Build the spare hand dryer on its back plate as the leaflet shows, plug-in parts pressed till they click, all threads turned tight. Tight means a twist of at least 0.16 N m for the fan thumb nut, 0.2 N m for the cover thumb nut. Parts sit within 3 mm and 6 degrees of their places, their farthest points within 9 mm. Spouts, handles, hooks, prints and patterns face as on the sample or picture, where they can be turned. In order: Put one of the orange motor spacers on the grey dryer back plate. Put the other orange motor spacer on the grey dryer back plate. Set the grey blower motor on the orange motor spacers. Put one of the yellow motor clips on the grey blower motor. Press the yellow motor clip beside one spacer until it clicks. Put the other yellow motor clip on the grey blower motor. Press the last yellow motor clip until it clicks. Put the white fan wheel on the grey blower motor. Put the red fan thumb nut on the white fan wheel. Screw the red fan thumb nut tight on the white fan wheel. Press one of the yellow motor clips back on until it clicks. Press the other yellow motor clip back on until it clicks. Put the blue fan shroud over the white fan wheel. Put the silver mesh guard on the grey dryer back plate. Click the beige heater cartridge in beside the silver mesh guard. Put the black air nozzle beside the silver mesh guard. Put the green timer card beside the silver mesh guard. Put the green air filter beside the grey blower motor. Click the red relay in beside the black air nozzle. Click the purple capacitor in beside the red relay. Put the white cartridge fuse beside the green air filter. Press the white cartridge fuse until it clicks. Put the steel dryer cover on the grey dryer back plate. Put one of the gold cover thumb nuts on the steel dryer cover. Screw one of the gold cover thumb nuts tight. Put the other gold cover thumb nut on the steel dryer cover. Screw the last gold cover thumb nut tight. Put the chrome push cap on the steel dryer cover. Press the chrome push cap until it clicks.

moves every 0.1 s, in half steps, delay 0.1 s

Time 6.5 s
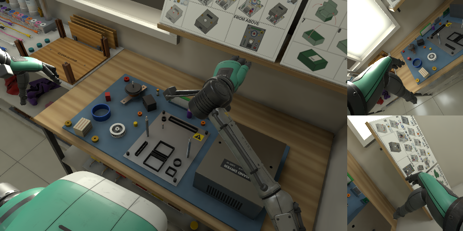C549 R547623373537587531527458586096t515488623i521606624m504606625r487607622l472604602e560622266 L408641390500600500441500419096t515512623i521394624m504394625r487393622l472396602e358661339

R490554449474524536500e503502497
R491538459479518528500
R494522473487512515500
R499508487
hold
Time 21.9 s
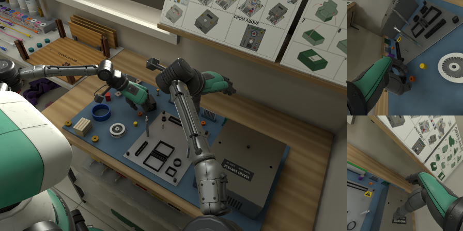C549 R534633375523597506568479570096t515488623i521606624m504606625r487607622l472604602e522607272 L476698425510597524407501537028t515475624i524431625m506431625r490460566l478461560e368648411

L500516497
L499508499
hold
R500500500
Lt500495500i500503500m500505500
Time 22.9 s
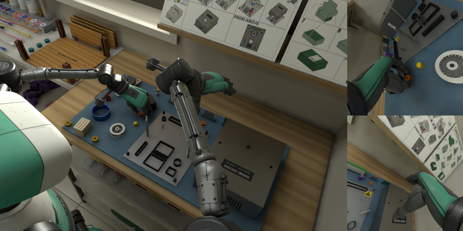C549 R534633374523597506568479570096t515488623i521606624m504606625r487607622l472604602e522607272 L477701425511596524407501537018t515469624i523433625m506438625r490460566l478461560e368648411

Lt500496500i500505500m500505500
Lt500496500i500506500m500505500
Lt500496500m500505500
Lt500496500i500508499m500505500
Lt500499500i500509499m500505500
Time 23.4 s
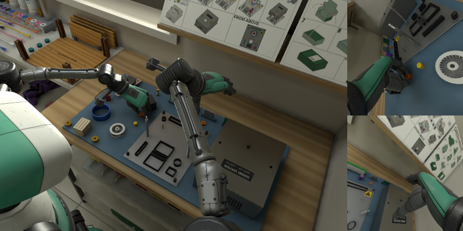C549 R534633374523597506568479570096t515488623i521606624m504606625r487607622l472604602e522607272 L477700425511596524407502537008t515464625i523434627m506446626r490460566l478461560e368648411

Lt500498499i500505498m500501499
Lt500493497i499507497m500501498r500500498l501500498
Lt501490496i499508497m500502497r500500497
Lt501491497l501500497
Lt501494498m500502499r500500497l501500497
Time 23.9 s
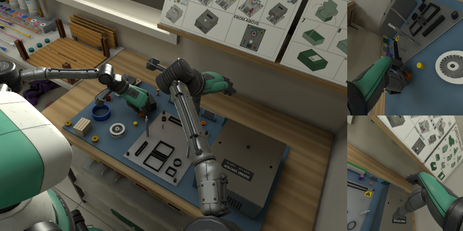C549 R534633374523597506568479570096t515488623i521606624m504606625r487607622l472604602e522607272 L477701425511596524407502537003t515460623i524434626m506449623r490460564l479461558e368648411

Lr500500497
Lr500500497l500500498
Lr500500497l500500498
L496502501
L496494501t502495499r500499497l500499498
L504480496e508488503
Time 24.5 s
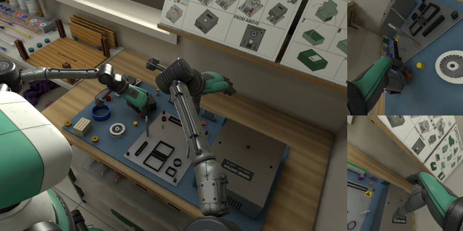C549 R534633374523597506568479570096t515488623i521606624m504606625r487607622l472604602e522607272 L477700425511596524407501537003t515461623i524435626m506450623r490460560l479461554e368648411

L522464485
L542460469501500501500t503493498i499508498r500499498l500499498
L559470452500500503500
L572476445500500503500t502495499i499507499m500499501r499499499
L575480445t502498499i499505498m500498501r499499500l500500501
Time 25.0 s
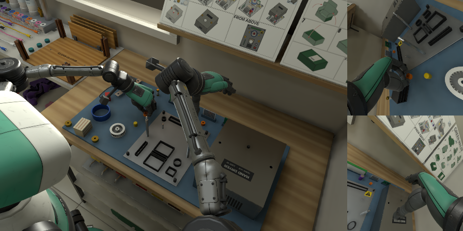C549 R534633374523597506568479570096t515488623i521606624m504606625r487607622l472604602e522607272 L484693419510597524407500537003t515462624i524436626m506450623r490459557l478459552e375646413

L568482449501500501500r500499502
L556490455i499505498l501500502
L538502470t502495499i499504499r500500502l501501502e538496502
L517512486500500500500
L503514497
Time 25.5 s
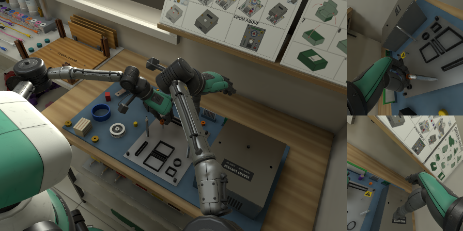C549 R534633374523597506568479570096t515488623i521606624m504606625r487607622l472604602e522607272 L501691407508597524407498537005t515463624i524437625m506448624r490458559l479460554e392647415

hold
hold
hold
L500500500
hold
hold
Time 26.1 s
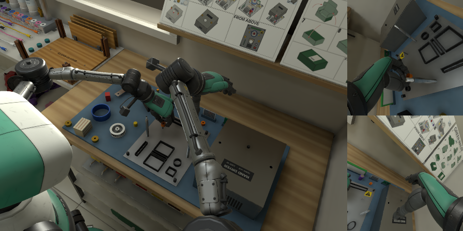C549 R534633375523597506568479570096t515488623i521606624m504606625r487607622l472604602e522607272 L501693407508597524407498537005t515463624i524437626m506448624r490458559l479460554e392647415

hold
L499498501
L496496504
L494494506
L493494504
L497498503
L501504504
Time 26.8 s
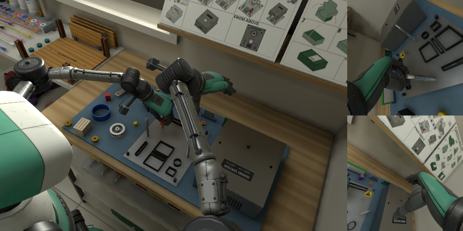C549 R534633375523597506568479570096t515488623i521606624m504606625r487607622l472604602e522607272 L499692408508597524407498537005t515463624i524437626m506448624r490458559l479460554e391647415

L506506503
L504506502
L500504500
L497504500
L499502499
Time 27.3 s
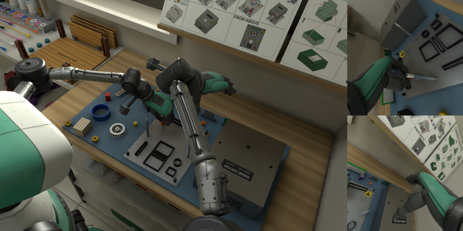C549 R534633375523597506568479570096t515488623i521606624m504606625r487607622l472604602e522607272 L500693409508597524407498537005t515463624i524437626m506448624r490458559l479460554e391647415

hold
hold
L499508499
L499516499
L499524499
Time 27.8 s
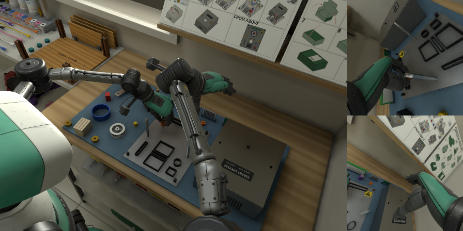C549 R534633374523597506568479570096t515488623i521606624m504606625r487607622l472604602e522607272 L500695408508597524407498537005t515463624i524437626m506448624r490458559l479460554e391648415

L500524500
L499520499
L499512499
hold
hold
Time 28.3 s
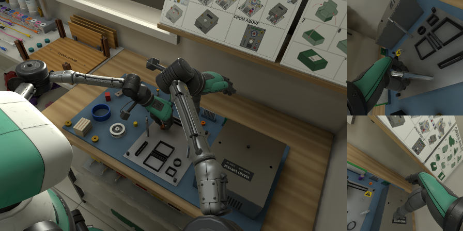C549 R534633375523597506568479570096t515488623i521606624m504606625r487607622l472604602e522607272 L500699408508597524407498537005t515463624i524437626m506448624r490458559l479460554e391650415

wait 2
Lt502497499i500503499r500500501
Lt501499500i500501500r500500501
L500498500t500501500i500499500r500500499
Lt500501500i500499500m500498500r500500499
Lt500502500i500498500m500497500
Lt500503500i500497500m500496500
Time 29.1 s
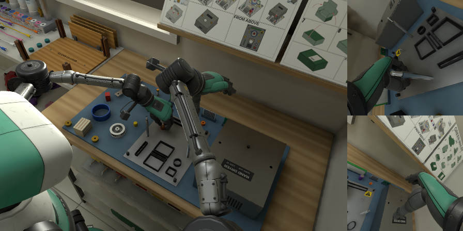C549 R534633374523597506568479570096t515488623i521606624m504606625r487607622l472604602e522607272 L500699408508597524407498537008t515465624i524435626m506447624r490459559l479460554e391650415

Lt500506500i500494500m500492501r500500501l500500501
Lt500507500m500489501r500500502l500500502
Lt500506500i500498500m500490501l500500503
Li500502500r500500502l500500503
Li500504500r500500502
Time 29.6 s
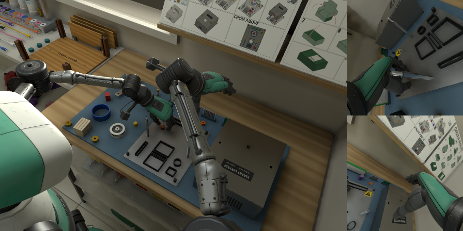C549 R534633374523597506568479570096t515488623i521606624m504606625r487607622l472604602e522607272 L500699408508597524407498537025t515472624i524430626m506434625r490459561l478460557e391650415

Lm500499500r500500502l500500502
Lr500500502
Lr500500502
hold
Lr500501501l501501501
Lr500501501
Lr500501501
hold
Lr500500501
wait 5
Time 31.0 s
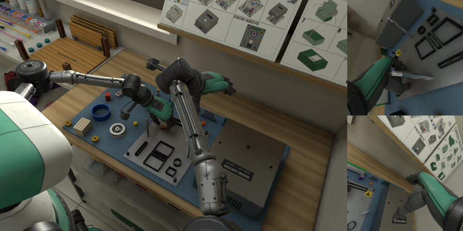C549 R534633375523597506568479570096t515488623i521606624m504606625r487607622l472604602e522607272 L500699408508597524407498537024t515473624i524433626m506434625r490460566l479461560e391650415

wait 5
L499486499
L503474500t500502500i500498500m500498500
L524462502500498500500
L549462506500494500500
L578478509499490499500
L597498512500488497500e592496487
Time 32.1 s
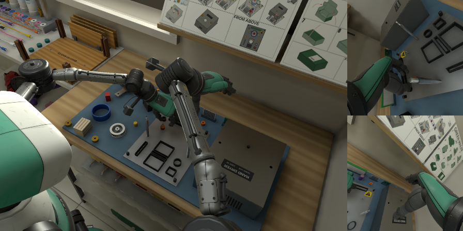C549 R534633374523597506568479570096t515488623i521606624m504606625r487607622l472604602e522607272 L506692409507597524406499534028t514475624i524432626m506432625r490460566l479461560e400648414

L607508514501486499500
L609508513501486499500
L602508511500488497500
L590508511500490497500
L566506509501492499500
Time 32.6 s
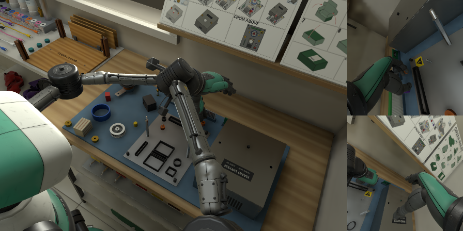C549 R534633374523597506568479570096t515488623i521606624m504606625r487607622l472604602e522607272 L533694413505597524403499523028t514475624i524432626m506432625r490460566l479461560e426648406

L541502505503494497500
L520500503
hold
hold
hold
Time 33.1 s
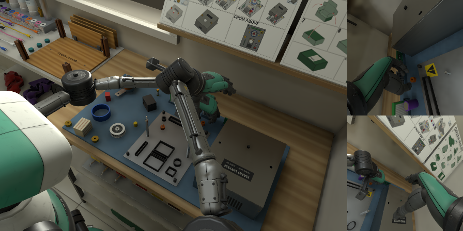C549 R534633375523597506568479570096t515488623i521606624m504606625r487607622l472604602e522607272 L541695414505597525402500520028t514475624i524432626m506432625r490460566l479461560e432649403

hold
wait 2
L497506503
L498514504
L498520504
L499524501
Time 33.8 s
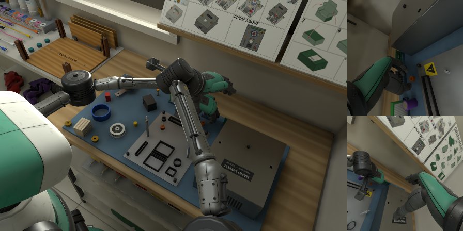C549 R534633374523597506568479570096t515488623i521606624m504606625r487607622l472604602e522607272 L541697414505597525402500520028t514475624i524432626m506432625r490460566l479461560e431650403

L499524501
L500520500
hold
L499506499i500499500
Lt501497500i500503500m500503500
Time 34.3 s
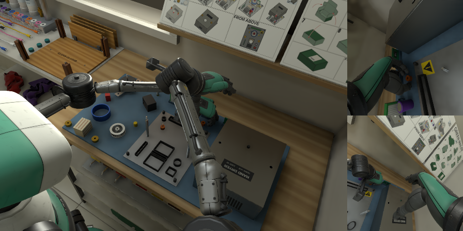C549 R534633374523597506568479570096t515488623i521606624m504606625r487607622l472604602e522607272 L541701415506597525402501520028t514475624i524432625m506432625r490460566l479461560e431652403

Lt501494500i500505500m500505500
hold
Lt500495500i500506500m500505500
Lt500496500i500507500m500505500
Lt500496500i500507499m500505500
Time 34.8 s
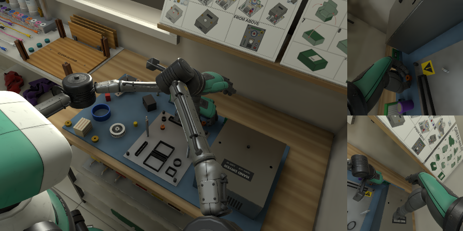C549 R534633374523597506568479570096t515488623i521606624m504606625r487607622l472604602e522607272 L541700414506597525402501520016t515468624i523434626m506438625r490460566l479461560e431652403

Lt500496500i500509499m500505500
Lt500496500i500510499m500505500
Lt499500500m500505500
Lt500499499i500506498m500501499
Lt500494498i499507498m500501499r500500499l500500499
